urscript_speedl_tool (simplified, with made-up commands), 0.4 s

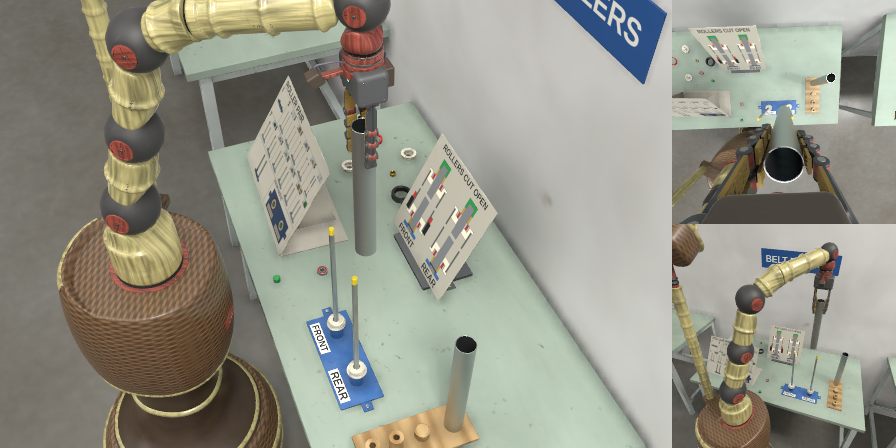R 21 862 981, 1 100 -1, 33 -1 -94, 41. Base. Camera 1539, -2 73 68, 100 3 0

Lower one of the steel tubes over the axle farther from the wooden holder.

speedl(in_tool([-0.071, -0.153, 0.003, 0.00, 0.00, 0.00]), a=5)
rq_move(202)
set_base([0.000, 0.000, 0.000])
